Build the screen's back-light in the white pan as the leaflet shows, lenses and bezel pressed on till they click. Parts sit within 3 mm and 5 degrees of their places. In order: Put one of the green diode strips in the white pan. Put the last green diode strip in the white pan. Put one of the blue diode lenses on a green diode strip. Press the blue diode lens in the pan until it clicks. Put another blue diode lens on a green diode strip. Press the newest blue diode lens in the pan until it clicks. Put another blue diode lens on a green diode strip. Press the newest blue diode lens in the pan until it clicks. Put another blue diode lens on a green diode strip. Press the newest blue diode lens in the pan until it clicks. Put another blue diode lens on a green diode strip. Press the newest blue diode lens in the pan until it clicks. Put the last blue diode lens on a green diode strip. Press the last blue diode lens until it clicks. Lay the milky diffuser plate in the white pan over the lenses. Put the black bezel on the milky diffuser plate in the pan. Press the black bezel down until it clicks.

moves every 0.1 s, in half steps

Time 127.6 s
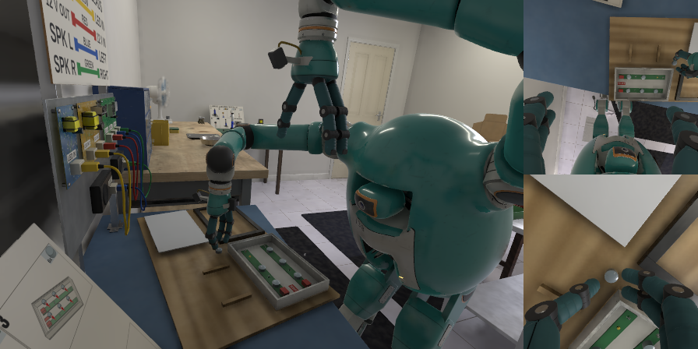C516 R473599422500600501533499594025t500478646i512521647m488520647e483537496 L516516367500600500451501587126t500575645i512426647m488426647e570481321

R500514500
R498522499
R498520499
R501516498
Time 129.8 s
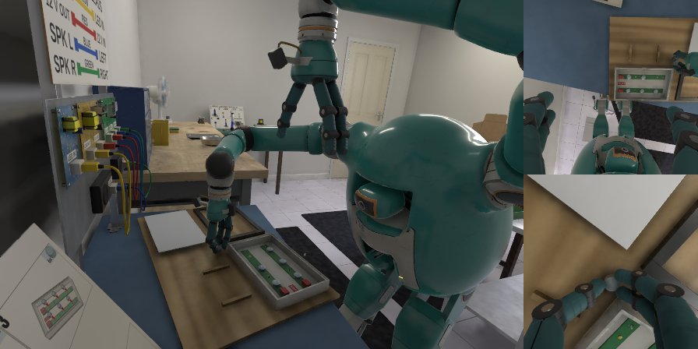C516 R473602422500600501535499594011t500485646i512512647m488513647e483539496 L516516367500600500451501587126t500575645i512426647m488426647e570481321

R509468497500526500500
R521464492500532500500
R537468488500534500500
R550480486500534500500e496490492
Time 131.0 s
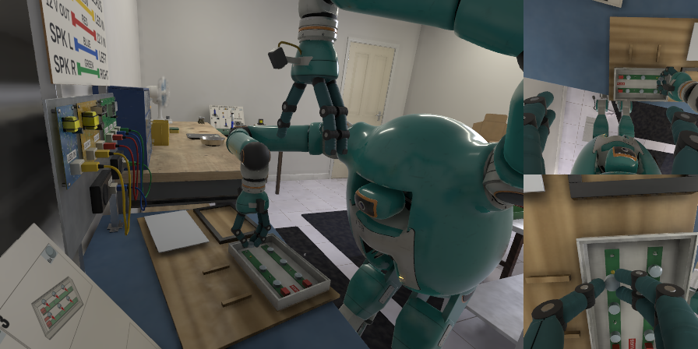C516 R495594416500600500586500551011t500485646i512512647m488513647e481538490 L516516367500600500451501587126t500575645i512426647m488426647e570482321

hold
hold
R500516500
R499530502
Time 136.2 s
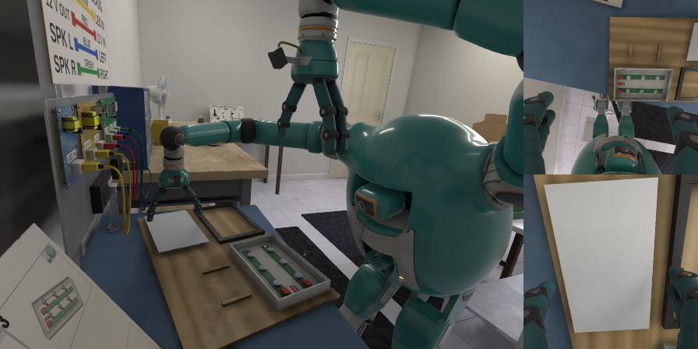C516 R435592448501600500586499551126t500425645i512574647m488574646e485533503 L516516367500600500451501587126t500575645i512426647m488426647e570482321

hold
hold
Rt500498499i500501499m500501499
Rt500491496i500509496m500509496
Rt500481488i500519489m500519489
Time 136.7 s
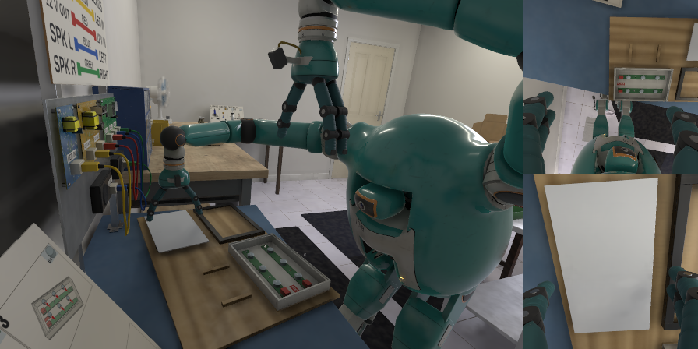C516 R435592448500600500586500551126t500423644i512576646m488576645e485533504 L516516367500600500451501587126t500575645i512426647m488426647e570482321

Rt500477484i500524485m500525485
Rt500481485i500520486m500520486
Rt500489490
hold
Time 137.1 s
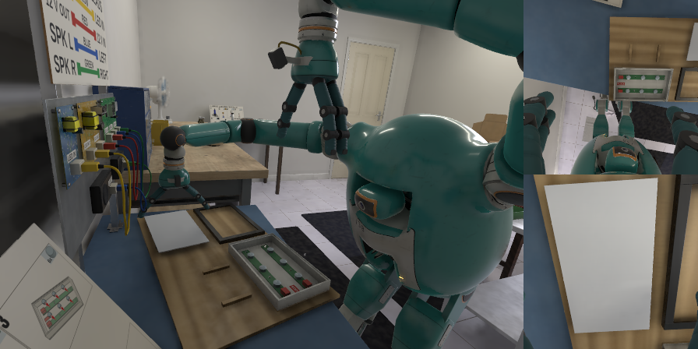C516 R435592448500600500586500551126t500400628i512600631m488600631e485533504 L516516367500600500451501587126t500575645i512426647m488426647e570482321

Ri500502498m500502498
hold
R499510497t500508507i500491505m500491505
R494530494t500503502i500499501m500498501e497506491
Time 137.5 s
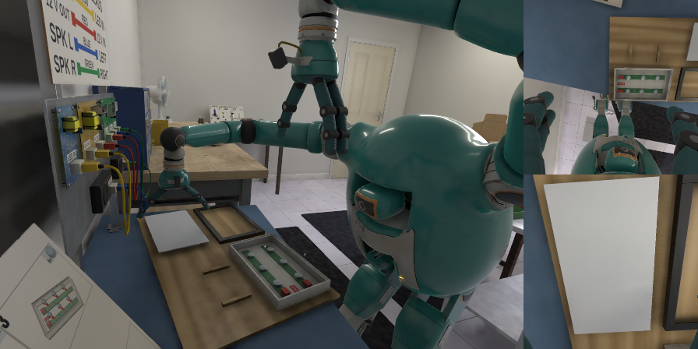C516 R435594447500600500586500551126t500401629i512598632m488597632e485533503 L516516367500600500451501587126t500575645i512426647m488426647e570482321

R494542494t500510507i500493505m500492505
R497540497t500505504i500495502m500494503
R500534500t500503503i500496502m500494503
R499524502t500501502i500497501m500495503
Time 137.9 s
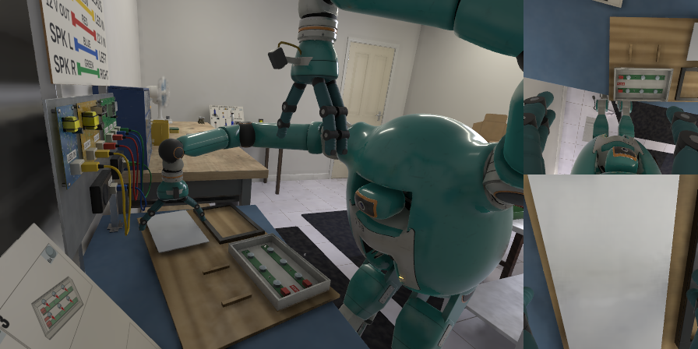C516 R434602447501600500586499551126t500407633i512593634m488591635e484536502 L516516367500600500451501587126t500575645i512426647m488426647e570482321

R500516500t500503503i500496503
R500512500t500507504i500493504m500494503
R500506500t500518509i500484508m500485507
Rt500504502i500496502m500498501
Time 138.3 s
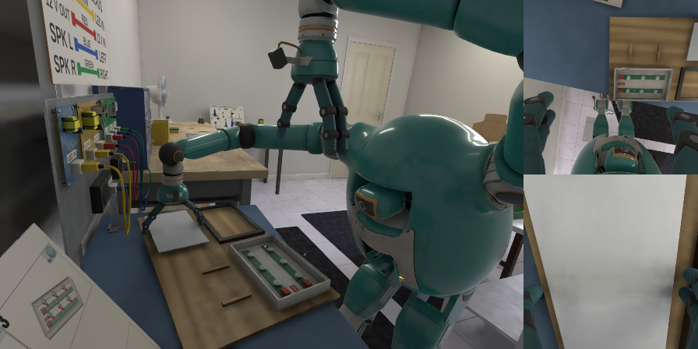C516 R434604447500600500586500551126t500418640i512583640m488582640e484537501 L516516367500600500451501587126t500575645i512426647m488426647e570482321

Rt500508504i500494503m500495503
Rt500491496i500507497m500508497
Ri500506497
Rt500500502i500497503m500498503
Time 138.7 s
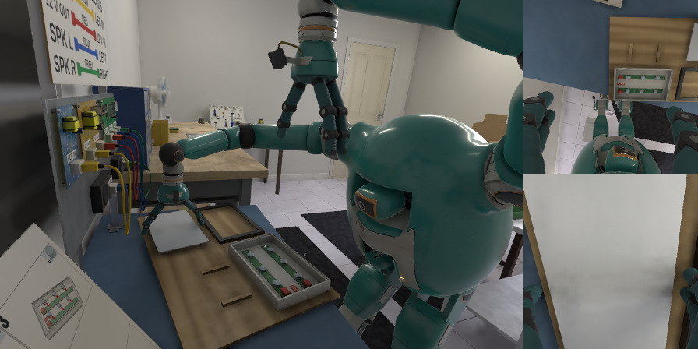C516 R434604447500600500586500551126t500412637i512587638m488587638e485537501 L516516367500600500451501587126t500575645i512426647m488426647e570482321

Rt500510507i500490507m500489507
Rt500513508i500489507m500487508
Rt500513505i500488505m500487505
Rt500507501i500499500m500499500
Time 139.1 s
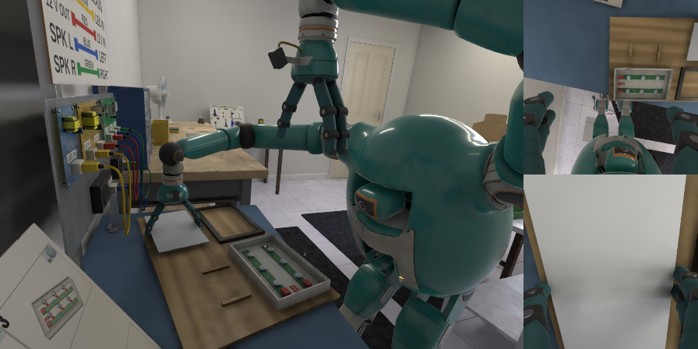C516 R434604447500600500586500551126t500422644i512577644m488577645e484537501 L516516367500600500451500587126t500575645i512426647m488426647e570482321

R500502500t500502500i500498501m500497501
Rt500504502i500496502m500495502
Ri500494503m500493503
R500492500t500506503i500493503m500493503
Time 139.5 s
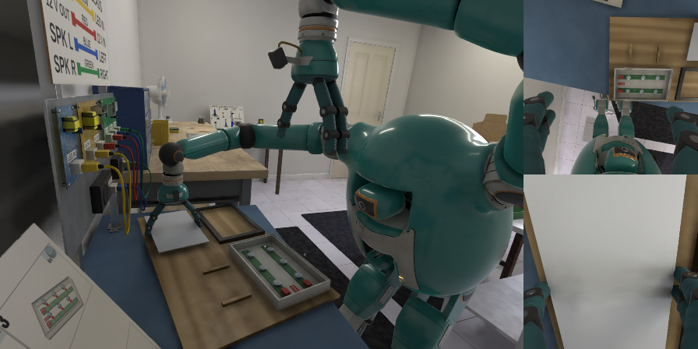C516 R434604447501600500586499551126t500422643i512578645m488578644e484537501 L516516367500600500451500587126t500575645i512426647m488426647e570482321

R500482500
R503468499t500507503i500495502
R509456497
R530456490
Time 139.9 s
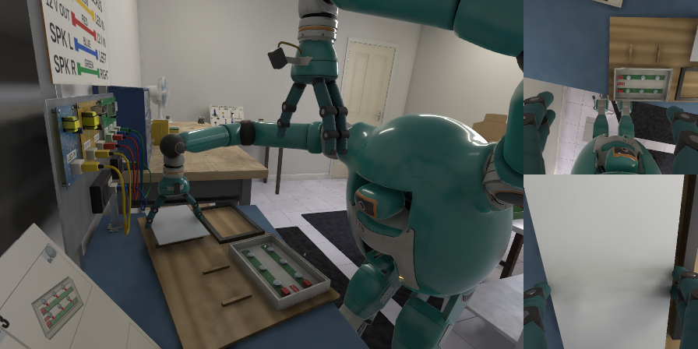C516 R436596446500600500586500551126t500422644i512577645m488577645e485534502 L516516367500600500451501587126t500575645i512426647m488426647e570482321

R560468481
R583482475
R594492473
R597498471
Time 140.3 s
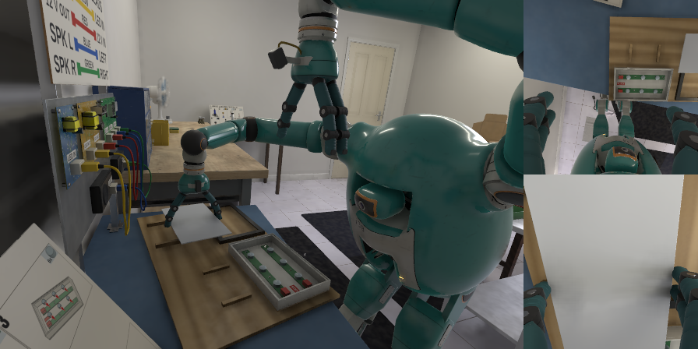C516 R454593441500600500586500551126t500422644i512577645m488577645e487531508 L516516367500600500451500587126t500575645i512426647m488426647e570482321

R597500469
R597500469e501492503
R597500469
R597498471
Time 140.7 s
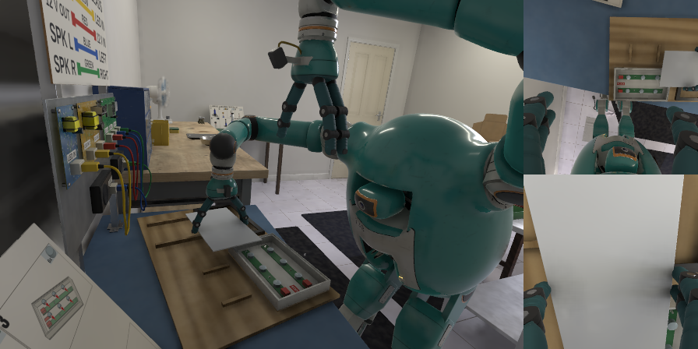C516 R475593435499600501586500551126t500422644i512577645m488577645e487530509 L516516367500600500451501587126t500575645i512426647m488426647e570481321

R597498471
R588498473
R577500476
R562500482
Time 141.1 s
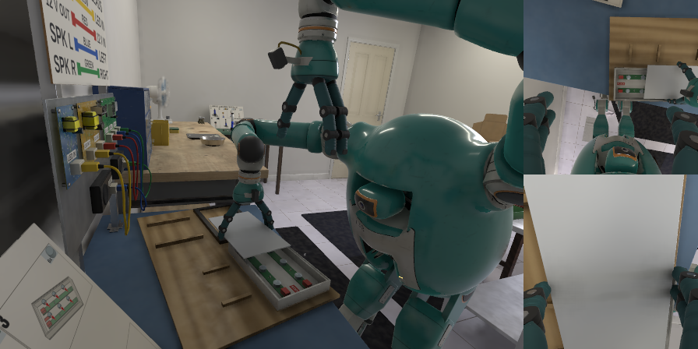C516 R493593429499600500586500551126t500422644i512577645m488577645e485533504 L516516367501600500451501587126t500575645i512426647m488426647e570482321

R544500486
R528500492
hold
hold
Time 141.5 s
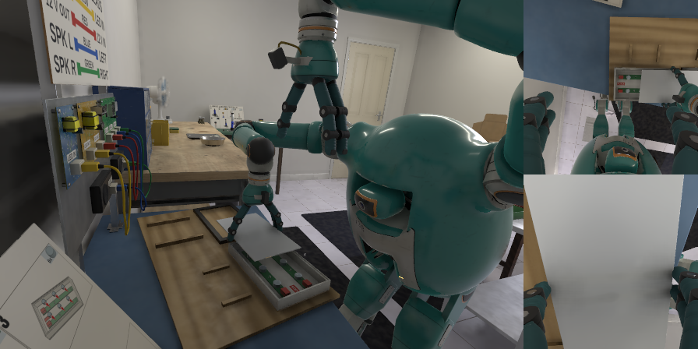C516 R498593428500600501586500551126t500422644i512577645m488577645e484534501 L516516367500600500451501587126t500575645i512426647m488426647e570482321

Rt500508503i500496501
hold
R505500491
R516502476502500501500
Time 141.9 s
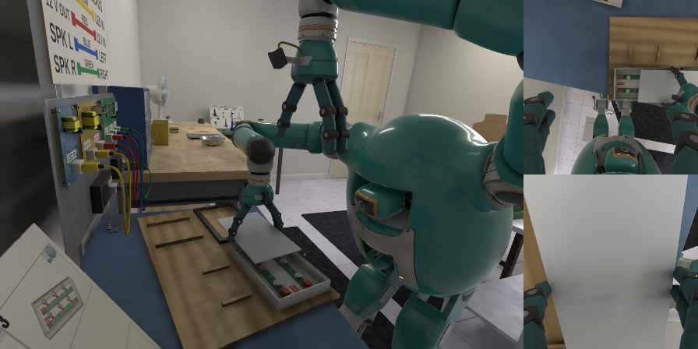C516 R499593427500600501586500551126t500422644i512578644m488577645e484535501 L516516367500600500451501587126t500575645i512426647m488426647e570482321

R528504456504500501500
R537508440506500500500
R542510433506500500500
R540508433506500502500
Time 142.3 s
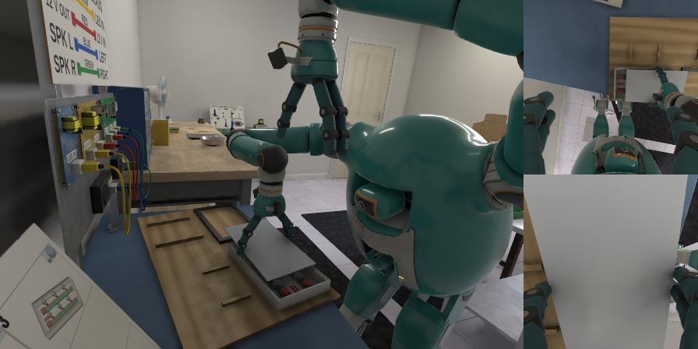C516 R507595414500600505586498551126t500422644i512578644m488578644e480540484 L516516367501600500451501587126t500575645i512426647m488426647e570482321

R534506445506498502500e494510419
R527504460
R517506474502500501500
R507510490
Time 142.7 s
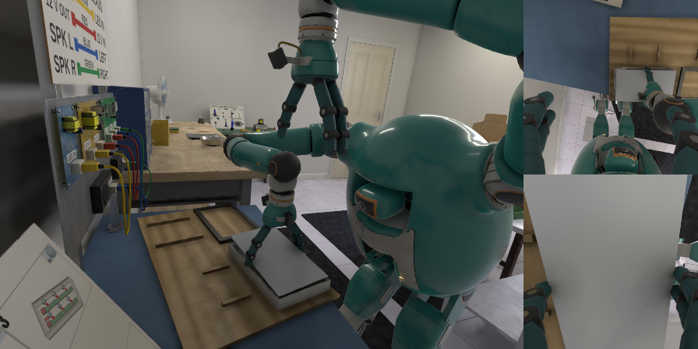C516 R512596406499600508586497551126t500422644i512578644m488578644e480543470 L516516367500600500451501587126t500575645i512426647m488426647e570482321

R501510498
R499506502
R498504499
R497502497
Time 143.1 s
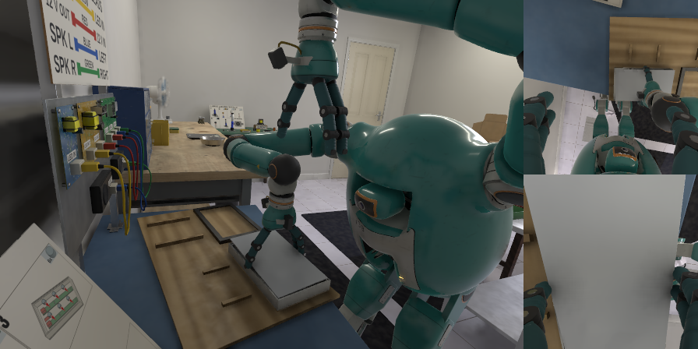C516 R511598406498600508586497551126t500422644i512578644m488578644e480543469 L516516367500600500451501587126t500575645i512426647m488426647e570482321

hold
R499502497501500503500
R501502498501500504500
R504500495
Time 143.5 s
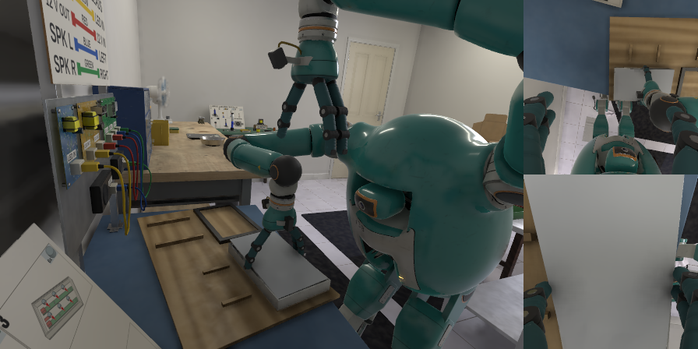C516 R511598406497600508586499551126t500422644i512578644m488578644e480544468 L516516367500600500451501587126t500575645i512426647m488426647e570482321

hold
R503500499
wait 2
Rt500505502i500496502m500495502
Rt500502501i500499501m500498501
Rt500499500i500501500m500501500
Rt500498499i500502499m500502499
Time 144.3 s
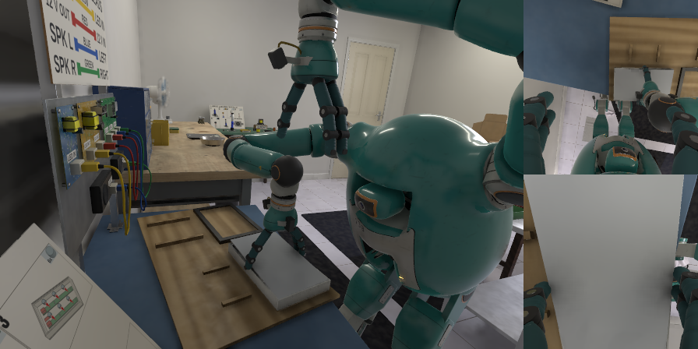C516 R512598405497600508586499551126t500421643i512578644m488578644e480544468 L516516367500600500451501587126t500575645i512426647m488426647e570482321

Rt500497498i500504497m500504498
Rt500496497i500505496m500505496
Rt500494496i500504497m500504497
Rt500496497i500502499
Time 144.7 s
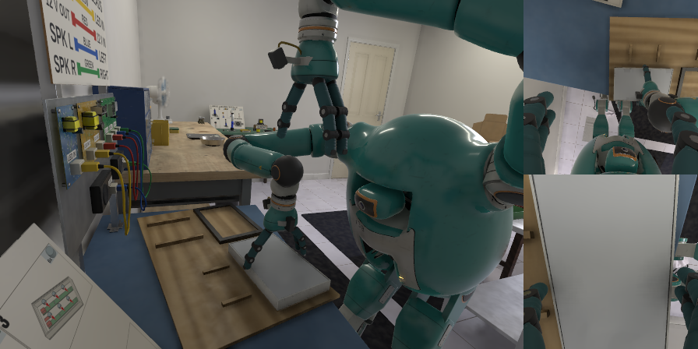C516 R512598405497600508586499551126t500417641i512582641m488582641e480544468 L516516367500600500451501587126t500575645i512426647m488426647e570482321

Ri500501500
Rt500499500
hold
R500490500
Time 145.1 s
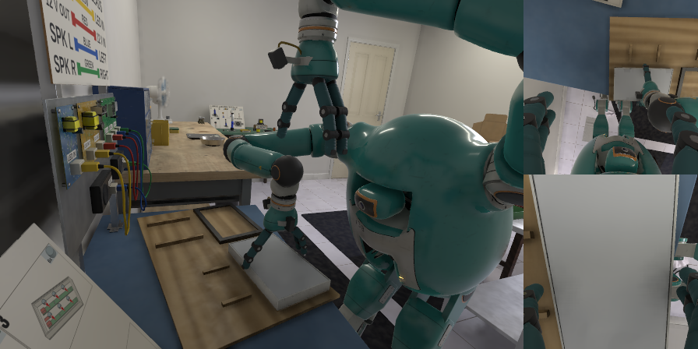C516 R512598405497600508586499551126t500414639i512584641m488583641e480544468 L516516367500600500451501587126t500575645i512426647m488426647e570482321

R499480502
R493476510498500499500
R485478522496500499500
R474484542494500498500
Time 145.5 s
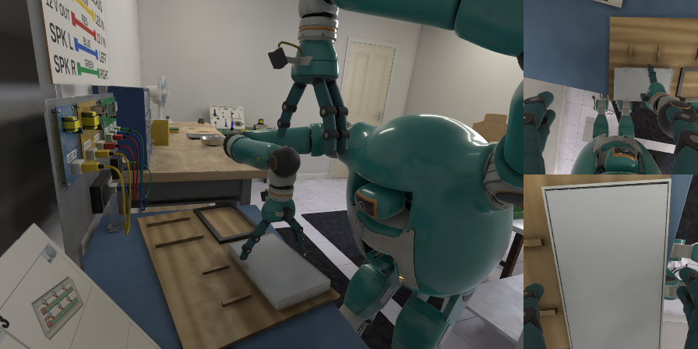C516 R510593409497600506586500551126t500415640i512583641m488584641e479541471 L516516367500600500451500587126t500575645i512426647m488426647e570482321

R467492559495500496500
R465498558495500496500
R470498549494500498500
R478500537494500498500
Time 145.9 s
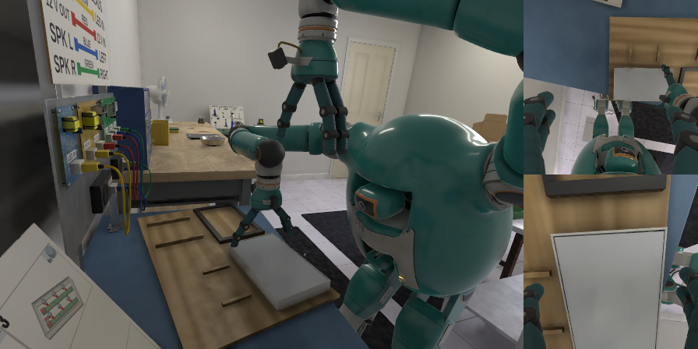C516 R503592420499600501586500551126t500415640i512583641m488584641e481538489 L516516367500600500451500587126t500575645i512426647m488426647e570482321

R484500524
R491500514499500497500
hold
R500500500500500500500
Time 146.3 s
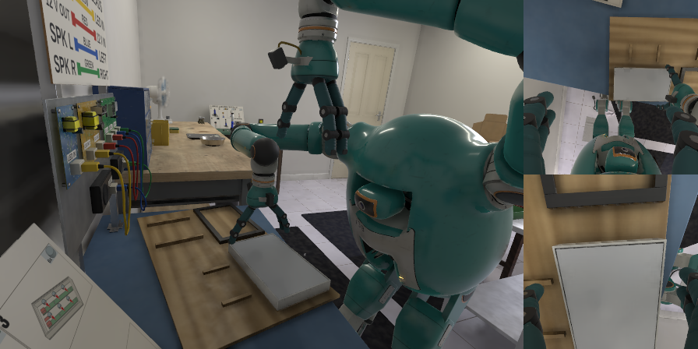C516 R501593423500600500586500551126t500415640i512583641m488584641e482536495 L516516367500600500451500587126t500575645i512426647m488426647e570482321

hold
R497500501t500497497i500504497m500504497
R489500515t500490492i500511492m500511492
R480500531i500510493m500510493
R470502549
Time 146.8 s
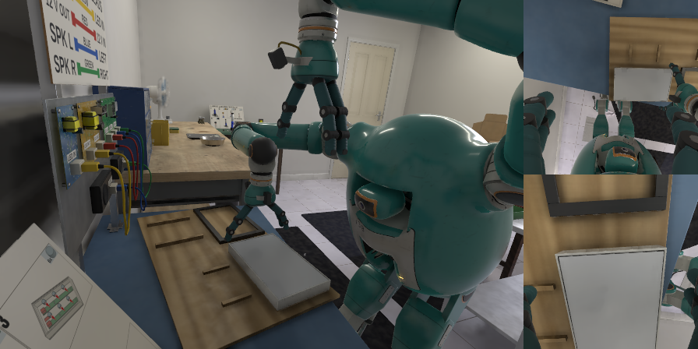C516 R499592426500600500586500551126t500407634i512591636m488591635e484535499 L516516367500600500451500587126t500575645i512426647m488426647e570482321

R462502563
R457502572
R450502579
R450504581
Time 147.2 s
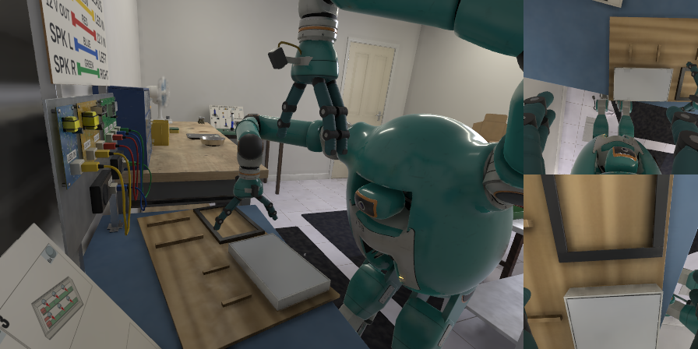C516 R490593441500600500586500551126t500405632i512594634m488593634e491528516 L516516367500600500451500587126t500575645i512426647m488426647e570482321

R450502581
R450502581
R450502579
R457502571
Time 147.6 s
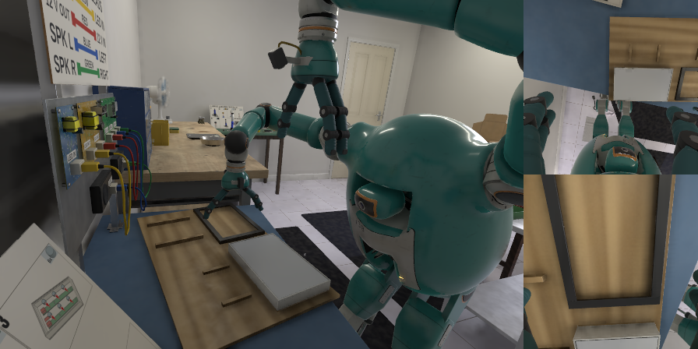C516 R479594459501600500586500551126t500405632i512594634m488593634e502518528 L516516367500600500451500587126t500575645i512426647m488426647e570482321

R465502558
R474502542
R480502530
R489502515
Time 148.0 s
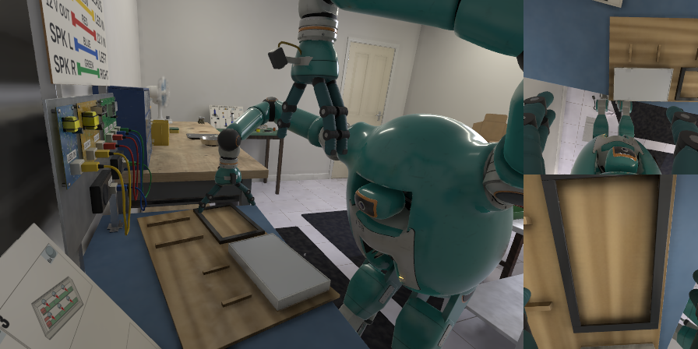C516 R473594468501600500586500551126t500405632i512594634m488593634e507513531 L516516367500600500451500587126t500575645i512426647m488426647e570482321

hold
hold
hold
R501522504
